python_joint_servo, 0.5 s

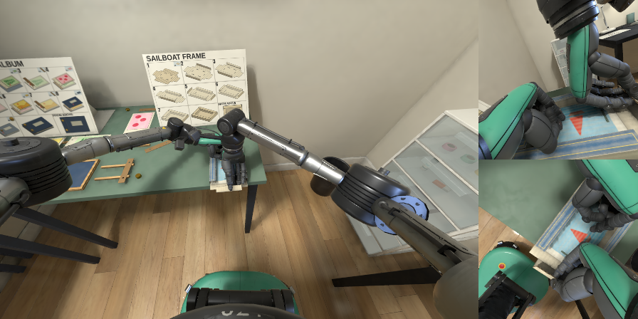R joints 65 10 -66 79 61 -102 54, 423 36 23, -71 -7 -70, 69 9 -72, 0, tips 14 39 123, 17 50 124, 4 50 124, -13 50 122, -28 50 110. L joints 81 33 -100 62 -23 52 103, 546 48 13, -23 -44 -87, -31 88 -36, 0, tips 21 -44 80, 17 -48 124, 6 -44 74, -10 -40 66, -22 -39 60. Torso joints 208. Base. Head 1 41. Camera 154 1 491, 63 1 -77, 1 -100 0
right.servo_j([1.138, 0.171, -1.157, 1.380, 1.064, -1.784, 0.945])
right.gripper.move(0.000)
right.move_thumb(0.014, 0.039, 0.123)
right.move_index(0.017, 0.050, 0.124)
right.move_middle(0.004, 0.050, 0.124)
right.move_ring(-0.013, 0.050, 0.122)
right.move_little(-0.028, 0.050, 0.110)
left.servo_j([1.420, 0.580, -1.740, 1.082, -0.394, 0.911, 1.789])
left.gripper.move(0.000)
left.move_thumb(0.021, -0.044, 0.080)
left.move_index(0.017, -0.048, 0.124)
left.move_middle(0.006, -0.044, 0.074)
left.move_ring(-0.010, -0.040, 0.066)
left.move_little(-0.022, -0.039, 0.060)
torso.move(0.208)
base.move(0.000, 0.000, 0.000)
head.move(0.013, 0.716)

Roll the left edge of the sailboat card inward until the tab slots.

right.servo_j([1.219, 0.169, -1.223, 1.321, 1.144, -1.744, 0.945])
right.move_thumb(0.016, 0.062, 0.113)
right.move_index(0.019, 0.038, 0.118)
right.move_middle(0.004, 0.045, 0.121)
right.move_ring(-0.012, 0.044, 0.119)
left.servo_j([1.408, 0.566, -1.745, 1.058, -0.397, 0.913, 1.781])
left.move_thumb(0.021, -0.045, 0.080)
left.move_index(0.017, -0.050, 0.124)
left.move_middle(0.006, -0.044, 0.075)
left.move_little(-0.023, -0.039, 0.059)
head.move(0.015, 0.716)
